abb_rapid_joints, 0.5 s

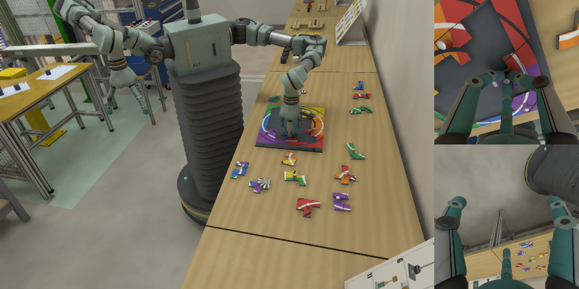R joints -10 133 9 118 -76 81 95, 361 -377 1080, 0 0 -100, 0 100 0, 142, tips 0 -82 147, 71 41 147, -71 41 147. L joints 82 39 -91 96 -129 102 -11, 519 209 849, 0 0 -100, 80 -59 0, 11, tips 0 13 146, 11 -6 146, -12 -7 146. Torso joints 336. Base. Camera 1393 -356 1578, -77 21 -60, 34 93 -11
T_ROB_R: MoveAbsJ [-9.7,132.6,9.2,118.4,-76.1,81.3,95.3], vmax, fine, tool0;
T_ROB_R: g_MoveTo 142.1;
T_ROB_R: Set_thumb [0.0,-81.8,146.7];
T_ROB_R: Set_index [70.7,40.8,146.7];
T_ROB_R: Set_middle [-70.7,40.8,146.7];
T_ROB_L: MoveAbsJ [82.1,39.2,-91.1,95.7,-128.6,101.9,-11.1], vmax, fine, tool0;
T_ROB_L: g_MoveTo 11.1;
T_ROB_L: Set_thumb [0.0,13.4,146.2];
T_ROB_L: Set_index [11.5,-6.2,146.5];
T_ROB_L: Set_middle [-12.5,-6.9,146.2];
Set_torso [335.8];
Set_base [0.0,0.0,0.0];

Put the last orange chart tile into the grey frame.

T_ROB_R: MoveAbsJ [-9.8,132.6,9.3,118.3,-76.1,81.3,95.3], vmax, fine, tool0;
T_ROB_L: MoveAbsJ [87.1,35.6,-92.3,91.0,-125.3,104.0,-21.8], vmax, fine, tool0;
T_ROB_L: g_MoveTo 21.4;
T_ROB_L: Set_thumb [0.0,18.9,146.1];
T_ROB_L: Set_index [16.0,-8.8,146.5];
T_ROB_L: Set_middle [-15.4,-8.6,146.2];
Set_base [0.0,-0.1,0.0];
